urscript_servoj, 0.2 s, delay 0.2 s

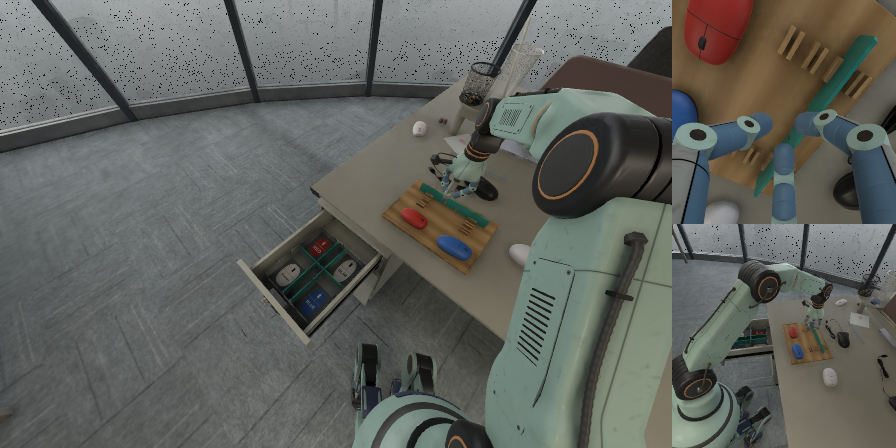R joints 6 34 73 3 62 27, 574 -59 308, -1 2 -100, 83 -56 -2, 22, tips 0 -19 146, 17 9 146, -16 9 146. Torso joints 146. Base. Head 9 57. Camera 53 221 845, 54 9 -84, 16 -99 0
servoj([0.1093, 0.5944, 1.2706, 0.0441, 1.0873, 0.4665])
rq_move(216)
set_thumb([0.000, -0.019, 0.146])
set_index([0.017, 0.009, 0.146])
set_middle([-0.016, 0.009, 0.146])
set_torso([0.146])
set_base([0.000, 0.000, 0.0000])
set_head([0.1596, 0.9896])

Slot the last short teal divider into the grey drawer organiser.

servoj([0.1630, 0.6702, 1.1620, 0.0450, 1.1192, 0.4136])
